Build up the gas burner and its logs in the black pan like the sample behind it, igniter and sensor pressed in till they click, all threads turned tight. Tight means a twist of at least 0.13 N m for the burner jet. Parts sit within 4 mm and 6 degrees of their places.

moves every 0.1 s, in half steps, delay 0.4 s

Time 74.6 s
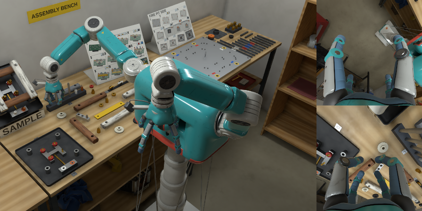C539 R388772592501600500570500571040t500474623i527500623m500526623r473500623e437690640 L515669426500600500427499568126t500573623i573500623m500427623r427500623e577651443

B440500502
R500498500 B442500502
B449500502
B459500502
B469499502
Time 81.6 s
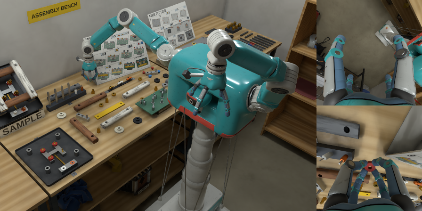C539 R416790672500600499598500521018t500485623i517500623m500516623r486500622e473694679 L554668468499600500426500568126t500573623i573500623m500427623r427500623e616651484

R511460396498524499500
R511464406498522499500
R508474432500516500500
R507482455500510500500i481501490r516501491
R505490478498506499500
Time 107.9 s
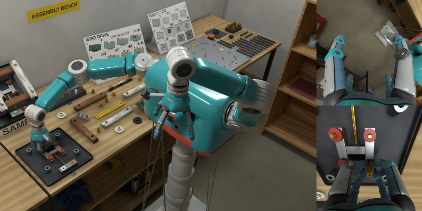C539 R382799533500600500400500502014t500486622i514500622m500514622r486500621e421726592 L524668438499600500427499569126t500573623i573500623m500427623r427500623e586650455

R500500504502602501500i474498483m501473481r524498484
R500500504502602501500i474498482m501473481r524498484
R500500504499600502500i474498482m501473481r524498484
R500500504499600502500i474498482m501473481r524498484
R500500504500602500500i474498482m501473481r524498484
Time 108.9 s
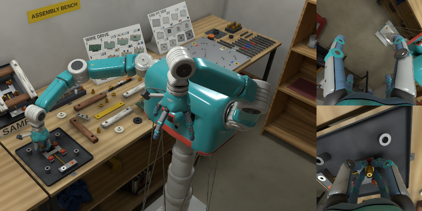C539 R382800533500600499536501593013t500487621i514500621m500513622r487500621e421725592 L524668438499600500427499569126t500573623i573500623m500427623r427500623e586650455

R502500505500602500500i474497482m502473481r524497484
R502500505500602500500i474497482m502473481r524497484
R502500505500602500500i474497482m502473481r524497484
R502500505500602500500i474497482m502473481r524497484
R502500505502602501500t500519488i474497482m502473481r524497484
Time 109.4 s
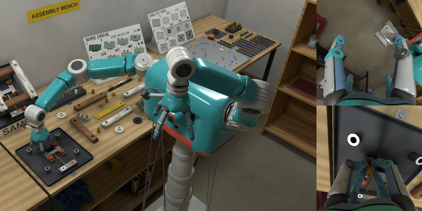C539 R382800533500600499597500524013t500487621i514500621m500513622r487500621e421725591 L524668438499600500427499569126t500573623i573500623m500427623r427500623e586650455

R502500505503600499500i474497482m502473481r524497484
R502500505500602500500i474497483m502473481r524497484e499494497
R502500505500602500500i474497482m502473481r524497484
R502500505500602500500i474497482m502473481r524497484
R502500505500600500500i474497482m502473481r524497484
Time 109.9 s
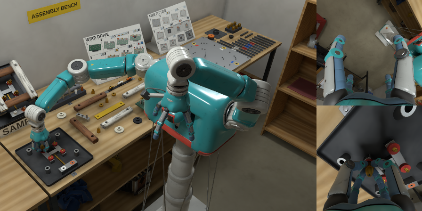C539 R382800533499600500575500434013t500487621i514500621m500514622r487500621e421725592 L524668438499600500427499569126t500573623i573500623m500427623r427500623e586650455

R503500503500574500500i474497482m502473481r524497484
R503500503500534500500i474497482m502473481r524497484
Ri474497482m502473481r524497484
Ri474497482m502473481r524497484
Rt500518489i475498483m502474482r523498485
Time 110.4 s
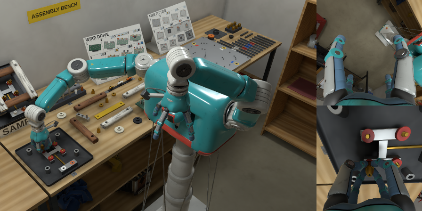C539 R382800533500600499492499400013t500487621i514500621m500514622r487500621e421724591 L524668438499600500427499569126t500573623i573500623m500427623r427500623e586650455

Rt500509495i487499493m501486493r512499494
Rt500499500i500500501m500499500r500500501
Rt500498500i501500500m500501500r499500500
Rt500497500i502500500m500502500r498500500
Rt500497500i503500499m500503499r497500499
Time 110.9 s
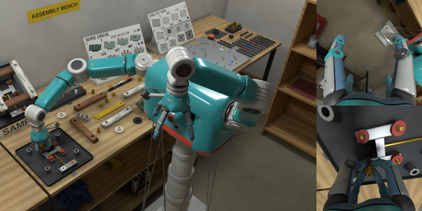C539 R382800533499600499483499401014t500487621i514500621m500514622r487500621e421724591 L524668438499600500427499569126t500573623i573500623m500427623r427500623e586650455

Rt500495501i506500500m500506500r494500500
R502498501t500495501i506500501m500507500r493500501
Rt500495501m500506501
Ri503500501m500503501
hold
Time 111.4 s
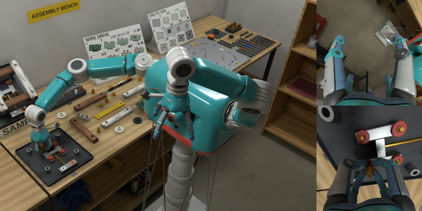C539 R382800534500600499483499401022t500483622i517500621m500518622r483500622e421724591 L524668438499600500427499569126t500573623i573500623m500427623r427500623e586650455

R500496500500472500500t500499500
R501496498500428500500
R501496498500402500500
R502496501500396500500
R502496501500394500500
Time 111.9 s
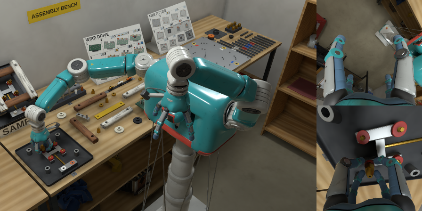C539 R382800534500600499486499401034t500477623i523500623m500524623r477500623e421724591 L524668438499600500427499569126t500573623i573500623m500427623r427500623e586650455

R502496501500394500500
R502496501500396500500
R502496501502394501500
R502496501502394501500
R500496500500394500500
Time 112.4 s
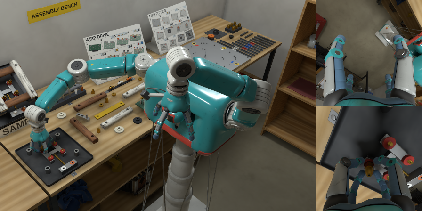C539 R382800533500600499571500430034t500477623i523500623m500524623r477500623e421725591 L524668438499600500427500569126t500573623i573500623m500427623r427500623e586650455

R499496502500394500500
R501496503500394500500
R501496503501394498500
R502496501501394498500
R502498501500394500500
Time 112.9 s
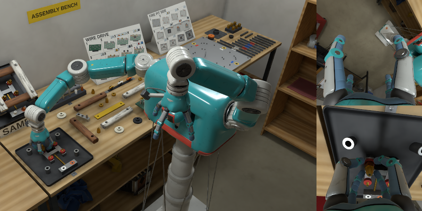C539 R382800533500600500598500522034t500477623i523500623m500524623r477500623e421725591 L524668438499600500427499569126t500573623i573500623m500427623r427500623e586650455

R502498501500394500500
R500496500500394500500
R502496501498394499500
R501496503500396500500
R501496503500396500500
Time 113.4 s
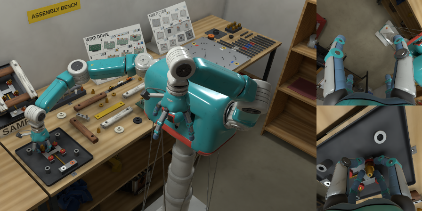C539 R382800533500600500533500594034t500477623i523500623m500524623r477500623e421726591 L524668438499600500427499569126t500573623i573500623m500427623r427500623e586650455

R502496501501394498500
R502496501501392498500
R502496501500394500500
R501498503500396500500
R501498503500394500500
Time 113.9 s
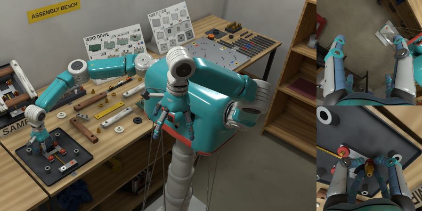C539 R382799533500600500438500579034t500477623i523500623m500524623r477500623e421726591 L524668438499600500427499569126t500573623i573500623m500427623r427500623e586650455

R500496500500394500500
R500496500500422500500
R502496501500466500500
hold
hold
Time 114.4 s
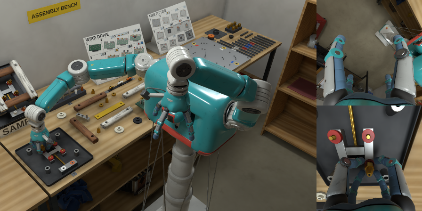C539 R382799533500600500401500489034t500477623i523500623m500524623r477500623e421726592 L524668438499600500427499569126t500573623i573500623m500427623r427500623e586650455

Rm500499500
Rt500504500i496500500m500495500r504500500
hold
Rt500504500i496500500m500495500r504500500
Rt500504500i496500500m500495500r504500500
Rt500504500i496500500m500495500r504500500
Rt500504500i496500500m500495500r504500500
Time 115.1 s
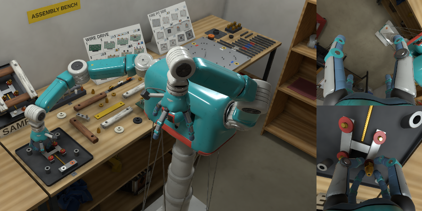C539 R382799533500600500406500465032t500477623i523500623m500523623r477500623e421726592 L524668438499600500427499569126t500573623i573500623m500427623r427500623e586650455

Rt500504500i496500500m500494500r505500500
Rt500504500i496500500m500499499r502500500
Rt500499500i495500500m500500499r499500500
Rt500505497i492500496m500489495r509500496
Rt500514492i482500489m500477487r521500488
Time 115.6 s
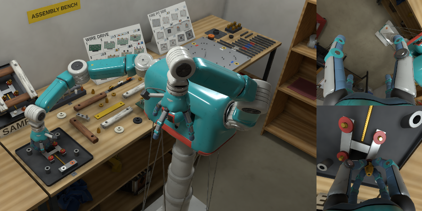C539 R382799533500600500406499465019t500484623i517500623m500516624r483500623e421726592 L524668438499600500427499569126t500573623i573500623m500427623r427500623e586650455

Rt500516491i479500486m500474485r524500486
R501496503500528500500m500476486
R502496501500572500500
R502496501500598500500
R502496501500604500500
R502496501499604502500
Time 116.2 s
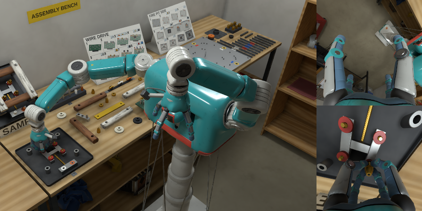C539 R382799533500600500405500468014t500486622i513500622m500514623r485500623e421726592 L524668438499600500427500569126t500573623i573500623m500427623r427500623e586650455

R502496501499604502500e498492499
R502496501500606500500t500516490i477500485m500474483r525500484
R502496501500606500500t500514492i480500487m500477486r522500487
R502496501499606502500
R504496502499606502500t500516491i477500485m500474484r525500485
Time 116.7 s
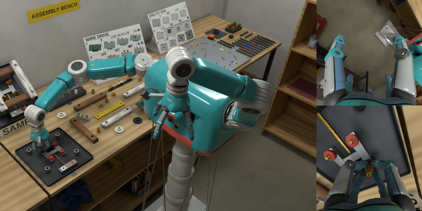C539 R382799533500600500417500556014t500486622i513500622m500514623r485500623e421726591 L524668438499600500427499569126t500573623i573500623m500427623r427500623e586650455

R502496501499606502500t500518489i475500482m500471481r527500482
R502496501500606500500t500516490i477500484m499474483r524500484
R503496499500606500500t500518489i474500482m499472481r527500482
R503496499499606502500t500514492i480500487m499477486r522500487
R503496499499606502500t500515491i478500486m499476485r523500486
